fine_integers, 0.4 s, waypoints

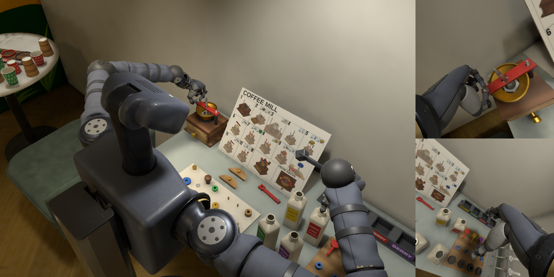R 440 -329 1140, 0 0 -100, 100 0 0, 96, tips 15 -12 123, 21 106 124, 4 106 125, -13 107 122, -28 104 102. L 642 431 946, 2 0 -100, -100 1 -2, 5, tips 17 -32 107, 19 -60 108, 6 -44 67, -10 -41 60, -22 -40 54. Base. Camera -221 -497 1939, 51 51 -70, 70 -71 -1
44036,-32906,114004,-22210,-22204,-3,9600,1494,-1203,12307,2111,10565,12424,395,10633,12532,-1255,10669,12163,-2814,10436,10223,64243,43127,94637,-22003,22248,-151,511,1749,-3196,10692,1867,-5981,10808,620,-4434,6739,-998,-4131,6043,-2174,-4004,5430,0,0,0

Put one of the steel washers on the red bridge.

44037,-32922,113995,-22211,-22204,-2,9600,1492,-1200,12307,2113,10562,12425,393,10631,12533,-1256,10666,12164,-2815,10434,10224,64254,43123,94629,-22004,22252,-147,708,1665,-2994,10692,1862,-6180,10807,620,-4475,6741,-1005,-4137,6061,-2137,-4004,5427,-1,0,3
